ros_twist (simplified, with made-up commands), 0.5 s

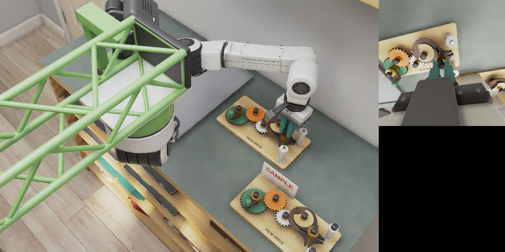R 769 -118 919, 0 0 -100, -3 -100 0, 15. Base. Camera 50 -431 1916, 42 43 -80, 70 -71 -2

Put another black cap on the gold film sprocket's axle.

twist: {linear: {x: 0.002, y: 0.000, z: -0.011}, angular: {x: 0.00, y: -0.01, z: 0.00}}
gripper: {position: 0.027}
cmd_vel: {linear: {x: 0.000, y: 0.000}, angular: {z: 0.000}}
